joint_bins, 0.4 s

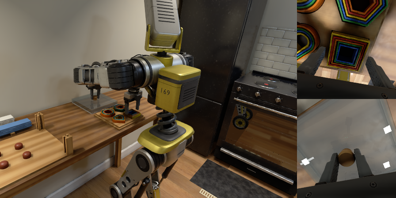R joints 79 1 -93 52 -102 77 -116, 557 -6 51, 10 -2 -99, -20 -98 0, 32. L joints 75 1 -100 107 73 -85 111, 267 -73 52, 0 0 -100, 6 -100 0, 84. Torso joints 416. Base. Camera -483 687 588, 59 -71 -39, -74 -67 10

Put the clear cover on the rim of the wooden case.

130 129 129 131 129 130 129 54 148 167 147 159 151 116 123 195 128 128 128 128
